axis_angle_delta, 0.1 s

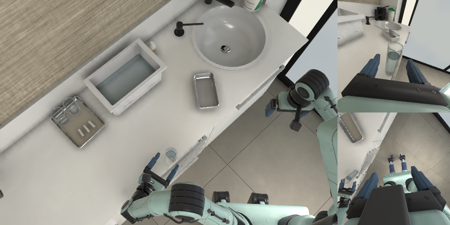R 297 13 317, 0 0 -100, 0 -100 0, 94. L 155 391 100, 83 -47 -30, -50 -87 0, 73. Camera -80 378 1343, 33 1 -94, 5 -100 1

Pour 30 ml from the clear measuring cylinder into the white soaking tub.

right position: 0.0 0.0 0.0
left position: 3.3 -1.7 -1.7; rotation: 0.99 0.09 0.09 0.5; gripper: 6.9
